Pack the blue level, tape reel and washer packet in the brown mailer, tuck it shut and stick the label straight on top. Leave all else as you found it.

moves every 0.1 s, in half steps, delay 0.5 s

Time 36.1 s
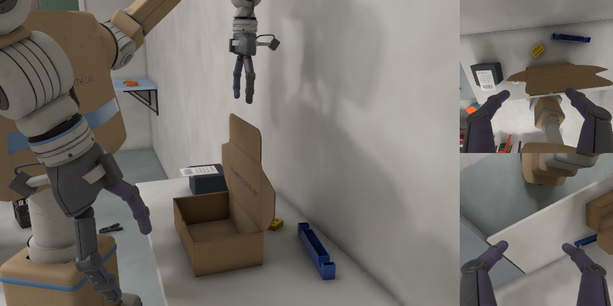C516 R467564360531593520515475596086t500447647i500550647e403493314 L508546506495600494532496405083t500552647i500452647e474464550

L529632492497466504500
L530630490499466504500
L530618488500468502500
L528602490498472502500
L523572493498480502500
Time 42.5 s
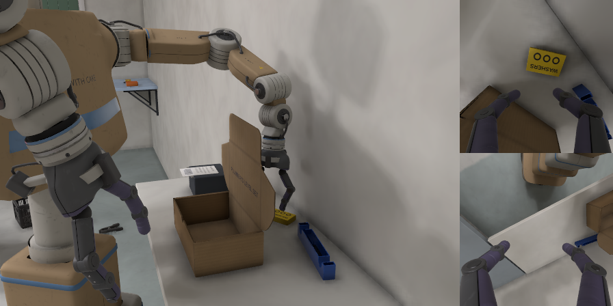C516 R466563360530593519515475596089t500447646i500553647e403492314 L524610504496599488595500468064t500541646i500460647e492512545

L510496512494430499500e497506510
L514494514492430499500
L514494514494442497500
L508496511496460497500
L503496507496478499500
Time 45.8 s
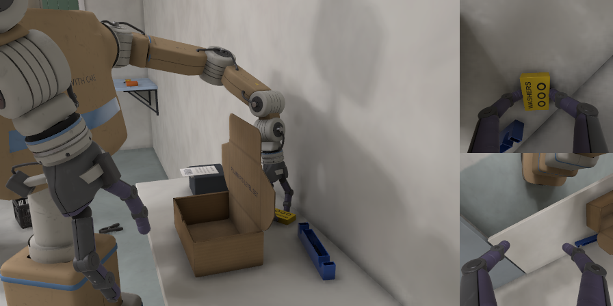C516 R466563360530593519515475596089t500447646i500553647e403492314 L532621510514598488565500576038t500527645i500472646e488523551

L498496502
hold
hold
L490490511498498502500
L478480523494498501500
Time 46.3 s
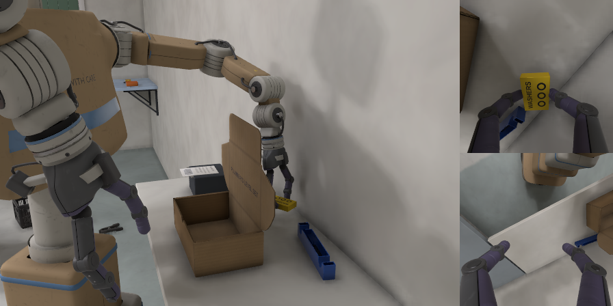C516 R466563360530593519515475596089t500447646i500553647e403492314 L532612510514598488565500576038t500527645i500472646e488518554

L460464547487496504500
L443448570483494507500
L430436586478494509500
L424432589476494509500
L426434586476494510500
L434442573480494511500
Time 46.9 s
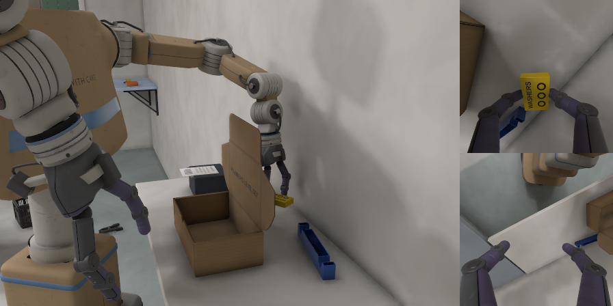C516 R467563360530593519515475596089t500447646i500553647e403492314 L528608515513598484564504577038t500527645i500472646e484516561

L435448557485492516500
L427454543492492523500
L411456529501490533500
R498498500 L394458518508488542500
L410466508508488538500
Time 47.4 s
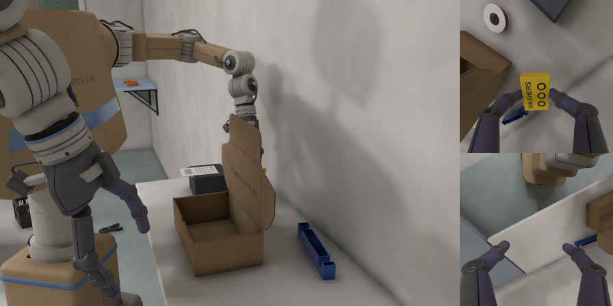C516 R466563360530593519515475596089t500447646i500553647e403492314 L509591537507593465557525578038t500527645i500472646e460510585

Re500500500 L437478500508492528500e507486497
Re502500502 L456486497507496521500e513478494
L462486498507496519500e511474494
L460486498507496519500e509472495
L460488498507496517500e509474493
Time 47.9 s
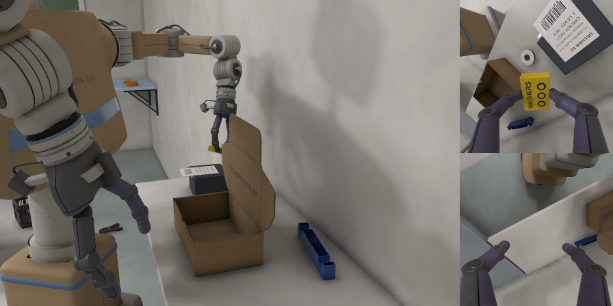C516 R467563360530593519515475596089t500447646i500553647e403492314 L488582543487593466542536583038t500527645i500472646e450508590

L460488498507496517500e509478495
L449486492510494524500e515474492
L431482485516492531500e523468485
L428482479520488529500e523474485
L436486472522486526500e529476480
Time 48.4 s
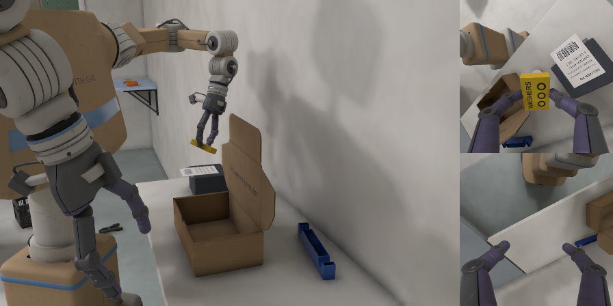C516 R467563360530593519515475596089t500447646i500553647e403492314 L477579543473592471532537587038t500527645i500472646e452503589

L453492460521486519500e540478474
L469498449520486513500e549478469
L485504437519484505500e557482460
L501510427519482495500e562484451
L519516418516482486500e567492444
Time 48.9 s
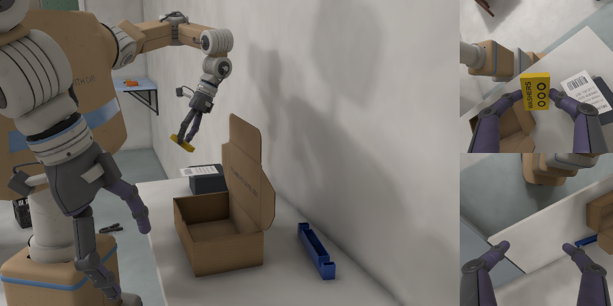C516 R467563360530593519515475596089t500447646i500553647e403492314 L461576538454587481516529594038t500527645i500472646e456497586

L534520412513482480500e569496434
L551526405510480473500e571494422
L563530396507480467500e569492403
L571534392506480462500e566496389
L575538392504480460500e557504381
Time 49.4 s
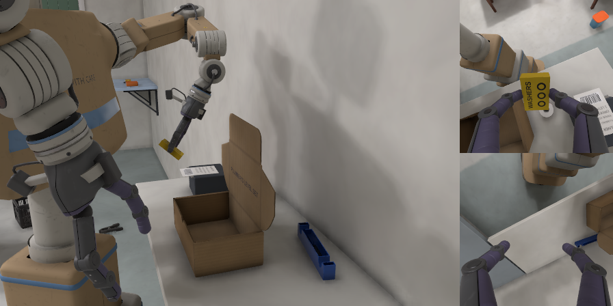C516 R467563360530593519515475596089t500447646i500553647e403492314 L461579520457590491500510600038t500527645i500472646e472492574

L577546396502480460500e547516378
L572552402500482460500
L566558411500484464500
L557560422499486467500
L548566437498488473500
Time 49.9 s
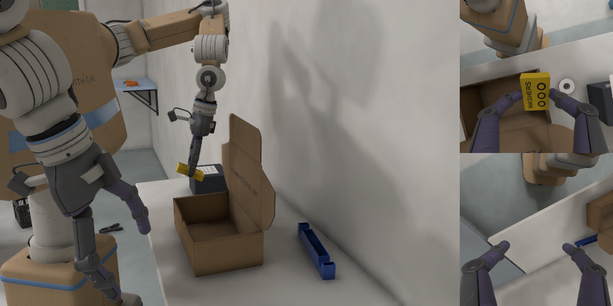C516 R467563360530593519515475596089t500447646i500553647e403492314 L477587496483598494486503599038t500527645i500472646e490491547

L538568449497490477500
L530572464499494482500
L520570475498496488500e496556461
L512560486497498491500e494546473
L505544495
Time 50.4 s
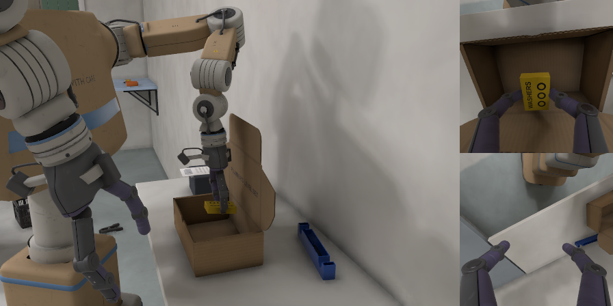C516 R466563360530593519515475596089t500447646i500553647e403492314 L494603475511599496474507596038t500527645i500472646e496501520

L502522500
L500508502
hold
hold
Lt500486496i500521494
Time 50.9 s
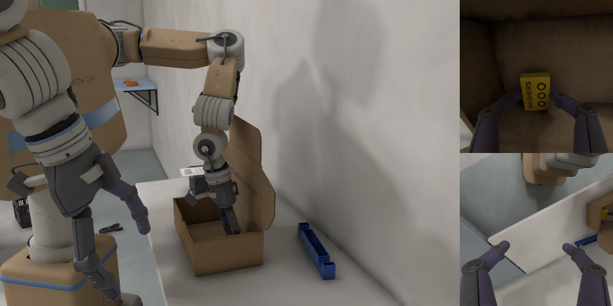C516 R467563360530593519515475596089t500447646i500553647e403492314 L499619468521598496471510595038t500527645i500472646e495514510

Lt500494499i500509498
Lt500501500i500499500
Lt500503500i500497500
Lt500504500i500496500
Lt500507500i500494500
hold
Lt500505500
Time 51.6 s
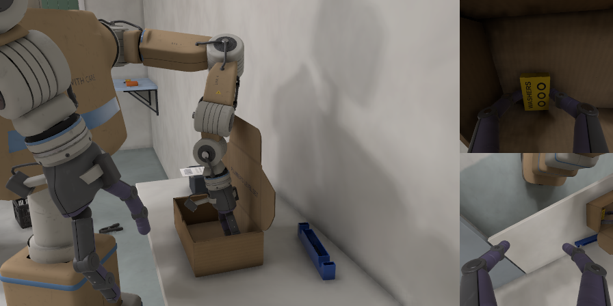C516 R466563360530593519515475596089t500447646i500553647e403492314 L499621468521598496471510595041t500528646i500471646e495515510

Lt500504500
hold
hold
L495484503t500502501
L491464507
